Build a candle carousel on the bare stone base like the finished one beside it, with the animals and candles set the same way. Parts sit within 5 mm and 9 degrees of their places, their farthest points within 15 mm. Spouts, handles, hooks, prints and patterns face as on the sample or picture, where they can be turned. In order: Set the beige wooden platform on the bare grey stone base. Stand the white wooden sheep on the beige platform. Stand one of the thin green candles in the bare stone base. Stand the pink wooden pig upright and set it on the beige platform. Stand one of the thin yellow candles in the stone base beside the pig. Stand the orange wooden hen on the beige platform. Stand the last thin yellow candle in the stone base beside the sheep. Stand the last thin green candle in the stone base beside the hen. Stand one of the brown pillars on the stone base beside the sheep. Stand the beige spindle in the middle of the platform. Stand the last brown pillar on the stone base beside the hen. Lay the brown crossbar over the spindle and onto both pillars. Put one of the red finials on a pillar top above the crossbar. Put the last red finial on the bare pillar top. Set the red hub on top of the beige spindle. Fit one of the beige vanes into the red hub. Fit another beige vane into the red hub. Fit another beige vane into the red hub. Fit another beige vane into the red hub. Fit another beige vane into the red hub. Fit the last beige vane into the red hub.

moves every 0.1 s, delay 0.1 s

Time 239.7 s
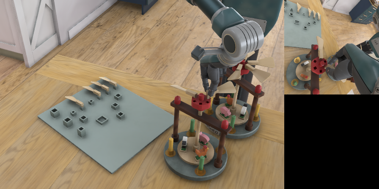C538 R543653448503600491470509595000t517535624i517556626m506546563r490543556l478542551e523588501

R503505499502499503500
R503505499502500503500
R503505499502500502500
R503505500502500502500t501515495
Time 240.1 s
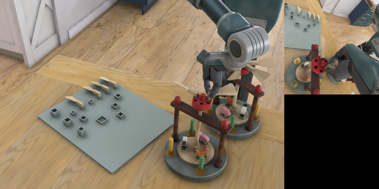C538 R544655447499600495468505595000t516535624i517556626m506546563r490543556l478542551e526589499

hold
hold
hold
R501504500500501501500
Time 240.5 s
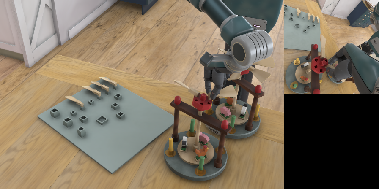C538 R545655447497600496468503595000t516535624i517556626m506546563r490543556l478542551e527590498

R501505500499502501500
R501506501499503501500
R500506501499503501500
R501507500499503501500
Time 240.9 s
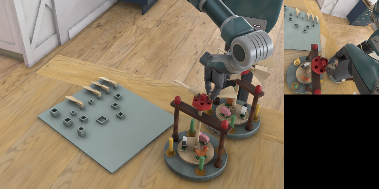C538 R545656447496600496471503596000t515536624i517556626m506546563r490543556l478542551e527590498

R501507500499503500500
R501506501499503500500
R500505501499502501500
hold
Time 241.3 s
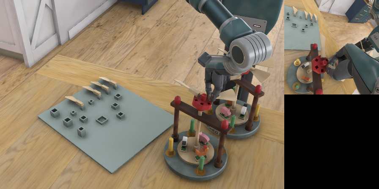C538 R545657447495600494475504597000t515535624i517556626m506546563r490543556l478542551e527590497

R501505500500501500500
hold
hold
R500503501t502511497i501488496
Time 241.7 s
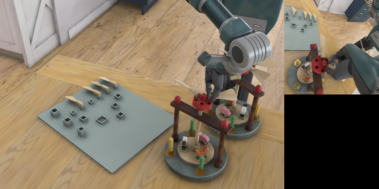C538 R545657447494600494476505597000t515536624i517556626m506546563r490543556l478542551e527591497

R500501501t501504499i500496499
R500500501t500499500i500501500
R501500501t500499500
Rt500498500i500502500
Rt500498500i500502500
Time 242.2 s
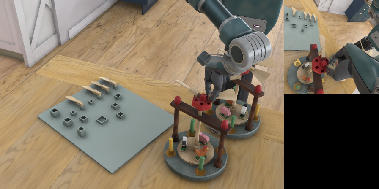C538 R545657447494600494476504597004t515533624i516558626m506546563r490543556l478542551e527590498

R501500501i500502500
Ri500503500m500500501r500500501l500500501
R501499501t500501500i499502500m500498504r500498504l500499504
R501491501t500501500m500497506r500499503l500499503
R502483500m500499504r500498506l501498505
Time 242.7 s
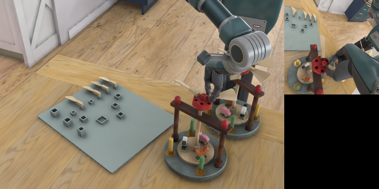C538 R545656447494600494476504597005t515532624i516561626m506544565r490542559l478541553e527590498

R502484497498500497500m500500503l500500503
R501491493496499494500m500500502r500500504l500500503
R499501493495499494500m500500502r500500502l500500502
R500508495497500495500m500500502r500500502
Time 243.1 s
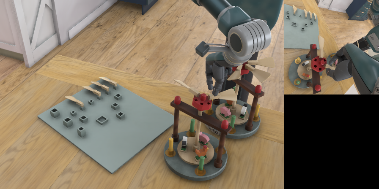C538 R545650445500600490476509597004t515533624i516561626m507543570r490541564l478540557e526588499

R501509498498500497500m500500502
R502507500m500500502r500500501l501500501
R502505501m500500502r500500501
Rm500500502l501499501
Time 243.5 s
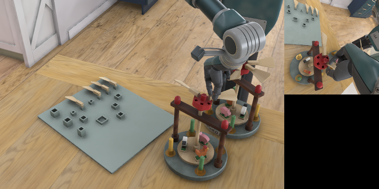C538 R545653444504599488477513596004t515533624i516560626m507543572r490540565l479540559e524589499

hold
Ri499502500
R501501501t500498500i499504500
R500493503t500497500i499506500e503493502
R497484506501502500500t500497500i499506500
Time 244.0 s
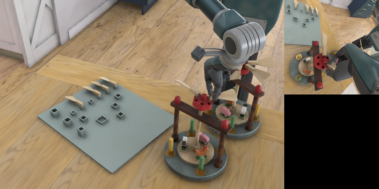C538 R545653444504599488477513596006t515532624i515562625m507543574r490540566l479539560e524589499

R488482518501505500500i500502500
R477487530501508500500
R468493538501510500500i500499500
R466498541502510499500e463488533
